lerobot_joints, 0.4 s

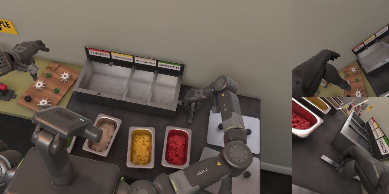R joints 95 56 -86 68 -56 80 100, 550 -336 17, 0 0 -100, 4 100 0, 13, tips 16 30 124, 24 58 125, 6 58 124, -10 41 58, -21 40 52. L joints 133 65 -73 126 83 -94 59, 433 248 313, 26 0 -97, -97 0 -26, 96, tips 15 12 123, 21 -106 124, 4 -106 125, -13 -107 122, -28 -104 102. Torso joints 173. Base. Camera -112 -269 1077, 53 12 -84, 22 -97 1
{"right_j1.pos": 94.7, "right_j2.pos": 56.1, "right_j3.pos": -86.4, "right_j4.pos": 68.2, "right_j5.pos": -56.2, "right_j6.pos": 79.8, "right_j7.pos": 100.4, "right_grip.pos": 14, "right_thumb_x.pos": 15.7, "right_thumb_y.pos": 29.8, "right_thumb_z.pos": 123.6, "right_index_x.pos": 23.5, "right_index_y.pos": 57.9, "right_index_z.pos": 124.9, "right_middle_x.pos": 6.0, "right_middle_y.pos": 58.2, "right_middle_z.pos": 124.4, "right_ring_x.pos": -9.7, "right_ring_y.pos": 41.2, "right_ring_z.pos": 58.1, "right_little_x.pos": -20.9, "right_little_y.pos": 39.8, "right_little_z.pos": 52.3, "left_j1.pos": 132.5, "left_j2.pos": 65.3, "left_j3.pos": -73.2, "left_j4.pos": 126.0, "left_j5.pos": 82.8, "left_j6.pos": -93.6, "left_j7.pos": 59.3, "left_grip.pos": 100, "left_thumb_x.pos": 15.1, "left_thumb_y.pos": 12.0, "left_thumb_z.pos": 123.1, "left_index_x.pos": 21.1, "left_index_y.pos": -105.7, "left_index_z.pos": 124.2, "left_middle_x.pos": 4.0, "left_middle_y.pos": -106.2, "left_middle_z.pos": 125.3, "left_ring_x.pos": -12.5, "left_ring_y.pos": -106.9, "left_ring_z.pos": 121.5, "left_little_x.pos": -28.1, "left_little_y.pos": -104.4, "left_little_z.pos": 102.2, "t1.pos": 172.5, "forward.pos": 0.0, "left.pos": 0.0, "turn_left.pos": 0.0}

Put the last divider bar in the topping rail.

{"right_j1.pos": 94.7, "right_j2.pos": 55.9, "right_j3.pos": -86.4, "right_j4.pos": 69.3, "right_j5.pos": -56.4, "right_j6.pos": 78.9, "right_j7.pos": 101.5, "right_grip.pos": 14, "right_thumb_x.pos": 14.7, "right_thumb_y.pos": 30.3, "right_thumb_z.pos": 123.7, "right_index_x.pos": 23.5, "right_index_y.pos": 60.0, "right_index_z.pos": 125.0, "right_middle_x.pos": 6.0, "right_middle_y.pos": 59.5, "right_middle_z.pos": 124.7, "right_ring_x.pos": -9.6, "right_ring_y.pos": 41.5, "right_ring_z.pos": 61.1, "right_little_x.pos": -21.2, "right_little_y.pos": 40.2, "right_little_z.pos": 55.6, "left_j1.pos": 132.5, "left_j2.pos": 65.3, "left_j3.pos": -73.2, "left_j4.pos": 126.0, "left_j5.pos": 82.8, "left_j6.pos": -93.7, "left_j7.pos": 59.3, "left_grip.pos": 100, "left_thumb_x.pos": 15.1, "left_thumb_y.pos": 12.0, "left_thumb_z.pos": 123.1, "left_index_x.pos": 21.1, "left_index_y.pos": -105.7, "left_index_z.pos": 124.2, "left_middle_x.pos": 4.0, "left_middle_y.pos": -106.2, "left_middle_z.pos": 125.3, "left_ring_x.pos": -12.5, "left_ring_y.pos": -106.9, "left_ring_z.pos": 121.5, "left_little_x.pos": -28.1, "left_little_y.pos": -104.4, "left_little_z.pos": 102.2, "t1.pos": 172.5, "forward.pos": 0.0, "left.pos": 0.0, "turn_left.pos": 0.0}
